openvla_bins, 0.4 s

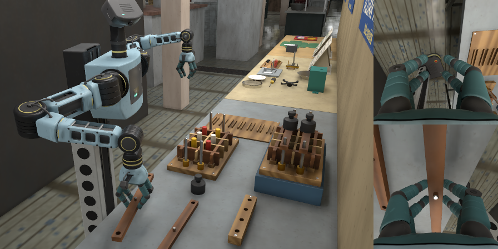R -163 244 1045, 0 92 40, -98 -7 16, 21, tips 19 -19 129, 19 19 130, -19 19 130, -19 -19 130. L 1 -280 1862, 0 92 40, 89 18 -42, 28, tips 18 22 131, 19 -22 131, -19 -22 131, -19 21 131. Base. Camera 693, 0 -92 -39

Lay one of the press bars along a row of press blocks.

157 60 132 128 132 130 15 128 128 128 128 128 128 128 128 128 128 128 128 128 128 128 128 128 128 64 128 128 128 128 128 128 128 128 128 128 128 128 128 128 128
